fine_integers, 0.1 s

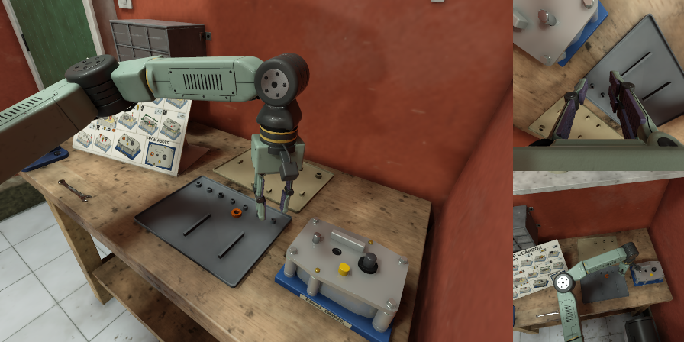R 629 -364 93, 0 -1 -100, -62 78 -1, 36. Base. Camera 250 -512 432, 76 37 -54, 46 -89 4
62887,-36394,9339,-10341,29637,-107,3593,0,0,0

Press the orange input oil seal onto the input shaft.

64295,-30915,7956,-8172,30398,-36,3595,14,-12,-2
